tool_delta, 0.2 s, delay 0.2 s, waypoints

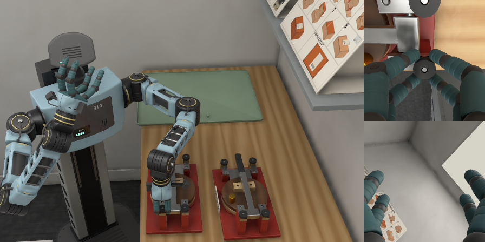R -281 655 1060, 36 -76 55, -42 -66 -63, 99, tips 19 -58 131, 19 58 131, -19 58 131, -19 -58 131. L -71 1162 976, 0 100 0, 3 0 -100, 10, tips 19 13 131, 19 -13 131, -19 -12 131, -19 13 131. Base. Camera 1282, 0 63 78, 100 0 0

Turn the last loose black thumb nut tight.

R500500500501500500501t500500500i500500500m500499500 L500501499500500393506t500504500i500497500m500496501r500503500 B500500500
